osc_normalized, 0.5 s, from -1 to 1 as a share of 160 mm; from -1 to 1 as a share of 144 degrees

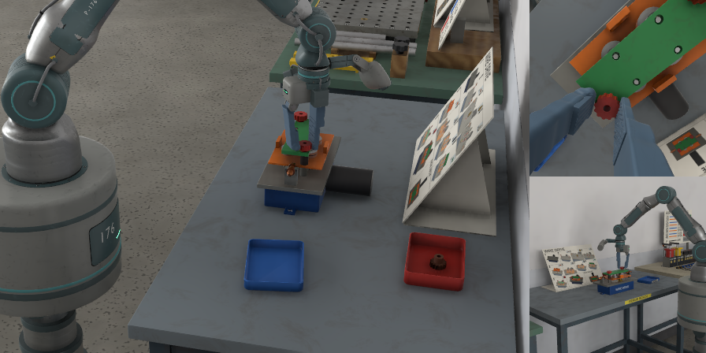R 545 207 145, 1 1 -100, 81 59 1, 29. Base. Camera 867 -1450 941, -22 86 -46, 97 25 2

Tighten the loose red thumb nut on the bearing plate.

[0.006, 0.004, 0.101, 0.000, -0.002, -0.001, 0.17, 0.000, 0.000, 0.000]
